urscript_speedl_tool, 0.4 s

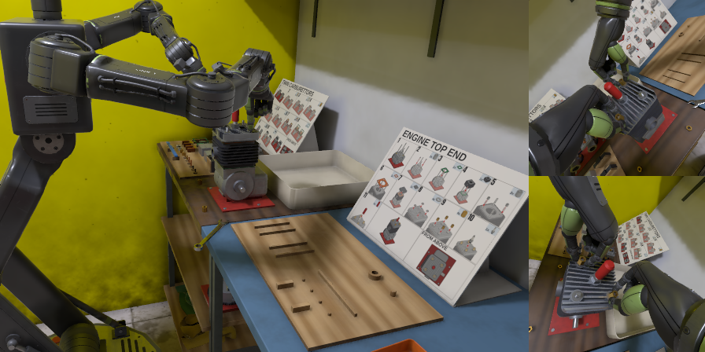R -23 319 1265, -4 100 7, 11 -7 99, 2, tips 14 34 125, 16 59 126, 7 43 74, -9 40 66, -21 39 59. L -117 321 1307, 8 100 -5, -100 8 2, 1, tips 16 -36 125, 15 -61 126, 6 -43 74, -10 -40 66, -22 -39 59. Base. Camera 559, 2 35 94, 100 -4 0

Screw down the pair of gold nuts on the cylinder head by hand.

speedl(in_tool([0.001, 0.000, 0.000, -0.05, -0.08, 1.19]), a=5) # right
rq_move(255) # right
set_thumb([0.003, 0.016, -0.007]) # right
set_index([0.003, -0.019, -0.008]) # right
set_middle([0.000, 0.000, -0.010]) # right
set_ring([0.000, 0.000, -0.007]) # right
set_little([0.000, 0.000, -0.006]) # right
speedl(in_tool([0.000, 0.001, 0.001, 0.07, 0.11, 0.99]), a=5) # left
rq_move(255) # left
set_thumb([0.001, -0.021, -0.007]) # left
set_index([0.004, 0.020, -0.007]) # left
set_middle([0.000, 0.000, -0.010]) # left
set_ring([0.000, 0.000, -0.011]) # left
set_little([0.001, 0.000, -0.006]) # left
set_base([0.000, 0.000, 0.000])
